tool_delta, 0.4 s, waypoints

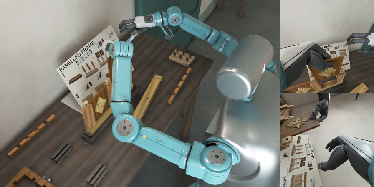R -56 900 1159, -71 68 21, -69 -60 -39, 60, tips 15 9 124, 21 84 125, 4 85 125. L -96 889 1006, 28 81 52, 88 0 -48, 3, tips 15 -36 125, 22 -53 125, 3 -56 125. Base. Camera 1239, 0 76 65, 100 0 0

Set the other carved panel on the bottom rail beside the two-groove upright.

R500500500500500500501t500500500i500500500m501500500 L452498563500500499497t504486496i499510496m500503499
